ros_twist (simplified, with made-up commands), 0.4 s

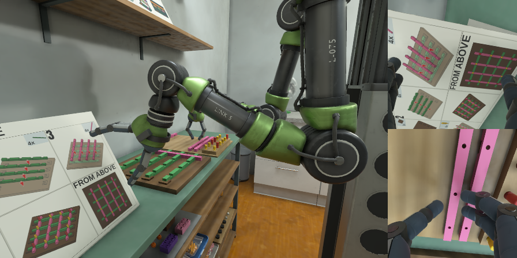R 533 -344 61, -1 0 -100, -97 -24 1, 23, tips 0 -21 146, 12 19 147, -12 19 147. L 471 301 167, 81 17 -56, -55 -12 -83, 126, tips 0 75 145, 12 -74 147, -12 -74 147. Base. Camera 101 659 336, 40 -89 -21, -91 -41 0

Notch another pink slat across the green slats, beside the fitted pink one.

right_twist: {linear: {x: -0.005, y: -0.065, z: -0.027}, angular: {x: 0.02, y: 0.00, z: -0.37}}
right_gripper: {position: 0.022}
right_thumb: {thumb_x: 0.000, thumb_y: 0.000, thumb_z: 0.000}
right_index: {index_x: 0.000, index_y: 0.000, index_z: 0.000}
right_middle: {middle_x: 0.000, middle_y: 0.000, middle_z: 0.000}
left_twist: {linear: {x: 0.000, y: 0.000, z: 0.000}, angular: {x: 0.00, y: 0.00, z: 0.00}}
left_gripper: {position: 0.126}
left_thumb: {thumb_x: 0.000, thumb_y: 0.000, thumb_z: 0.000}
left_index: {index_x: 0.000, index_y: 0.000, index_z: 0.000}
left_middle: {middle_x: 0.000, middle_y: 0.000, middle_z: 0.000}
cmd_vel: {linear: {x: 0.000, y: 0.000}, angular: {z: 0.000}}
